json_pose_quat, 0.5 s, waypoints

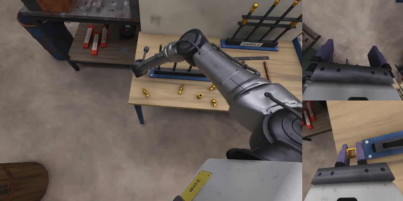R 622 -396 92, 41 -57 -71, -81 -58 0, 20. L 304 461 273, 0 0 -100, 0 -100 0, 94. Base. Head -45 69. Camera 200 -39 851, 26 -26 -93, -71 -71 0
{"right": {"position": [0.622, -0.396, 0.092], "rotation": [0.171, 0.823, -0.422, 0.340], "gripper": 0.020}, "left": {"position": [0.304, 0.461, 0.273], "rotation": [0.000, 1.000, 0.000, 0.000], "gripper": 0.094}, "base": [0.000, 0.000, 0.000], "head": [-0.783, 1.196]}

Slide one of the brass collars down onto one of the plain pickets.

{"right": {"position": [0.554, -0.366, 0.236], "rotation": [0.093, 0.862, -0.377, 0.327], "gripper": 0.000}, "head": [-0.780, 1.196]}
